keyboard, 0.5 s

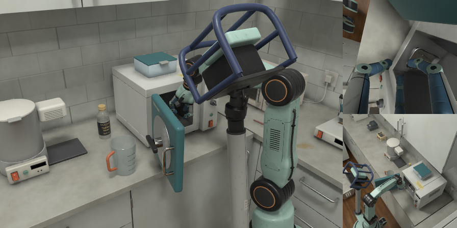R 52 609 1158, -18 94 29, -49 -34 80, 40, tips 0 -28 147, 24 14 147, -24 14 146. Camera 794, 0 47 88, 100 -1 0

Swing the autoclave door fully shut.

> a5 r58 s24 e5 l1
